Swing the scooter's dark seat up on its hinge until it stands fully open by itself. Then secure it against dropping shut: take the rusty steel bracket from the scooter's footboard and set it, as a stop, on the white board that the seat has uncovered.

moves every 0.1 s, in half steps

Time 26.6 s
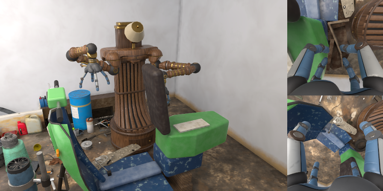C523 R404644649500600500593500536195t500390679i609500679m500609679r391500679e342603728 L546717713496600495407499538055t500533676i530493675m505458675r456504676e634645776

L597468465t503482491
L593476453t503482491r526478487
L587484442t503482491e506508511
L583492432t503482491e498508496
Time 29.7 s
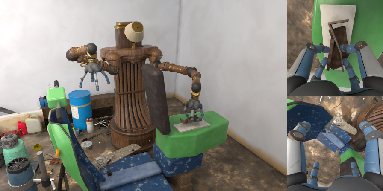C523 R404644649500600500593500536195t500390679i609500679m500609679r391500679e341602728 L605724649497600496407499536055t500533676i530493675m505458675r456504676e621651757

L493530487499494501500t503482491
L495534490500494500500t503482491
L497526494500496500500t503482491
L499520499t502484492i475520485m481519492r525483488
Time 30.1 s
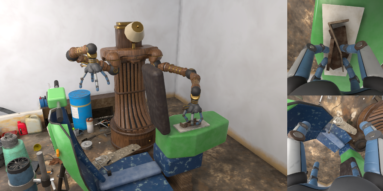C523 R404644649500600500593500536195t500390679i609500679m500609679r391500679e341602728 L604731647496600496405498532055t500533676i530493675m505458675r456504676e619655754

L500510503t501493497i488509495m493509497r512495496
Lt500501500i500500501m500500501r500500501
Li501500500m500499500r499499500
Lt500501500i501501500m499498500r498499500
Lt500502500i502502499m498498500r498498500
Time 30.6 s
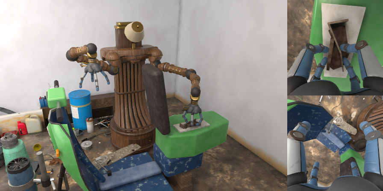C523 R404644649500600500593500536195t500390679i609500679m500609679r391500679e341602728 L604733647496600495405498533059t500535676i532491676m507456676r455505676e618656754

Lt500504500i503502500m498496500r496498500
Lt500516501i519505501m496487501r487496501
Lt500521502i530505502m495477502r478495502
Lt500518502i524506502m495480502r480496502
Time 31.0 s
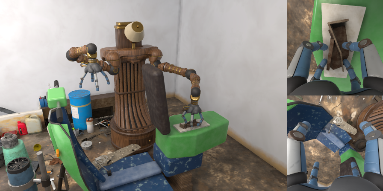C523 R404644649500600500593500536195t500390679i609500679m500609679r391500679e341602728 L604733647496600495405498532085t500549677i547496677m503445677r443502678e619656754

Lt500510501i513504501m497490501r491498501
Lt500504501m499500501
Li500501501m500505501r501500501
Lm500505501
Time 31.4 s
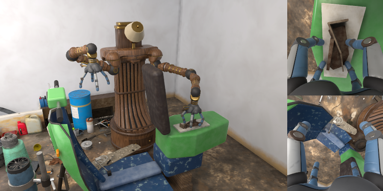C523 R404644649500600500593500536195t500390679i609500679m500609679r391500679e342602728 L604732647496600496405498532104t500559679i560499678m500436679r434500679e618656754

Lt500501500m500505500r502500501
hold
Lr502500500
hold
L501490501
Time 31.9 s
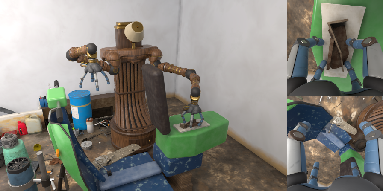C523 R404644649500600500593500536195t500390679i609500679m500609679r391500679e342602728 L604732647497600496405498532100t500560679i559500679m500440679r435500679e618656754

L501474501t500502500i502500500m500498500r500501500
L502452504t500507500i508500500m500492500r493500500
L502436510t500513500i513500500m500487500r487500500
L508422521t500516500i517500500m500483500r482500500
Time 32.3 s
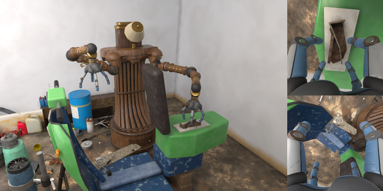C523 R404644649500600500593500536195t500390679i609500679m500609679r391500679e342602728 L604721648497600495405498533118t500569679i568500679m500432679r427500679e619651755

L514414535t500518500i518500500m500482500r481500500
L524414553i514500500m500486500r487500500
L530422567r495500500
L530432573r501500500e538478558
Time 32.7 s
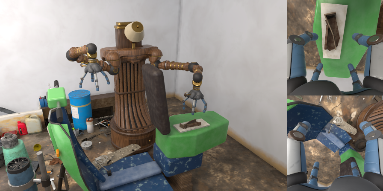C523 R404644649500600501593500536195t500390679i609500679m500609679r391500679e342602728 L609705658497600495405499533148t500584679i584500679m500416679r412500680e627641765

L530440573
L529450566
L524458556
L520466543
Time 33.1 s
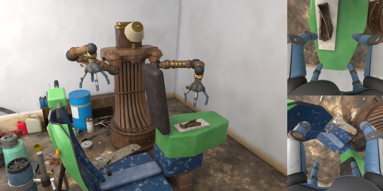C523 R404644649500600500593500536195t500390679i609500679m500609679r391500679e342602728 L615693673497600494405499533149t500584679i584500679m500415679r414500679e634636778

L515474534
L509484522
hold
hold
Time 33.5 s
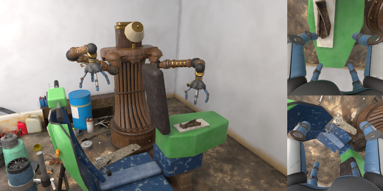C523 R404644649500600500593500536195t500390679i609500679m500609679r391500679e342602728 L616690676496600495405498533149t500584679i584500679m500415679r414500679e636634782

hold
L500498503
hold
hold
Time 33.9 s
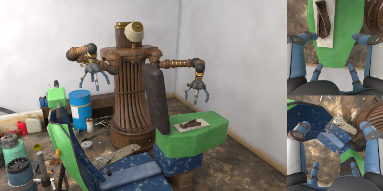C523 R404644649500600500593500536195t500390679i609500679m500609679r391500679e342602728 L616690676496600495405498532149t500584679i584500679m500415679r414500679e636634782

hold
hold
hold
hold
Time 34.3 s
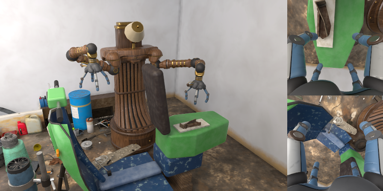C523 R404644649500600500593500536195t500390679i609500679m500609679r391500679e342602728 L616690676496600495405498532149t500584679i584500679m500415679r414500679e636634782

done
